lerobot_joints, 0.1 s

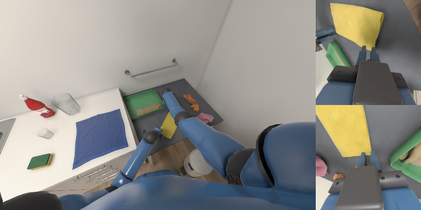R joints -4 44 36 -9 -88 -138, 634 -217 810, -13 -17 -98, 59 78 -21, 16. L joints -42 -3 102 -3 -65 -86, 435 -88 826, 45 -35 -82, -65 50 -57, 16. Torso joints 693. Base. Head -10 52. Camera 104 -13 1611, 60 -11 -79, -17 -98 0
{"right_j1.pos": -3.6, "right_j2.pos": 43.7, "right_j3.pos": 36.3, "right_j4.pos": -9.4, "right_j5.pos": -88.1, "right_j6.pos": -138.0, "right_grip.pos": 17, "left_j1.pos": -41.7, "left_j2.pos": -2.5, "left_j3.pos": 102.2, "left_j4.pos": -2.7, "left_j5.pos": -65.0, "left_j6.pos": -85.6, "left_grip.pos": 17, "t1.pos": 692.6, "forward.pos": 0.0, "left.pos": 0.0, "turn_left.pos": 0.0, "pan.pos": -10.1, "tilt.pos": 52.1}

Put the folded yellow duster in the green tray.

{"right_j1.pos": -3.8, "right_j2.pos": 43.4, "right_j3.pos": 38.9, "right_j4.pos": -9.3, "right_j5.pos": -90.4, "right_j6.pos": -138.2, "right_grip.pos": 17, "left_j1.pos": -41.9, "left_j2.pos": -3.6, "left_j3.pos": 105.9, "left_j4.pos": -2.7, "left_j5.pos": -67.7, "left_j6.pos": -85.7, "left_grip.pos": 17, "t1.pos": 692.6, "forward.pos": -0.2, "left.pos": -0.1, "turn_left.pos": 0.0, "pan.pos": -10.1, "tilt.pos": 52.1}
